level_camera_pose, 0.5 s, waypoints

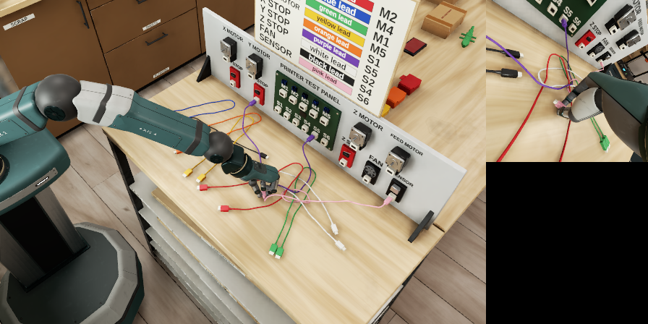R 49 993 674, 2 100 -8, 100 -1 9, 0, tips 16 38 124, 16 58 126, 7 45 65. Base. Camera 1009, -1 78 62, 100 1 0
R512748418502600492600499509000t500500500i500500500m500500500 B500500500

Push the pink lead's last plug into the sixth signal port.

R510750419517593467590499545000t500505499i501492498m500500501
